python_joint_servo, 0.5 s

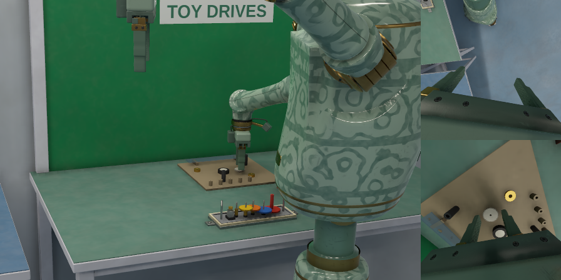R joints -15 51 22 52 83 -82 -26, 171 -697 836, 0 1 -100, -6 100 1, 46. L joints 135 42 -115 94 159 -115 84, 443 241 1336, 0 0 -100, 0 100 0, 110. Torso joints 468. Base. Camera 367 1529 1550, -4 -96 -27, -100 3 3
right.servo_j([-0.255, 0.898, 0.383, 0.902, 1.449, -1.427, -0.448])
right.gripper.move(0.046)
left.servo_j([2.362, 0.729, -2.010, 1.636, 2.781, -2.010, 1.471])
left.gripper.move(0.110)
torso.move(0.468)
base.move(0.000, 0.000, 0.000)

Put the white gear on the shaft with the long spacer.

right.servo_j([-0.206, 0.886, 0.355, 0.840, 1.424, -1.395, -0.490])
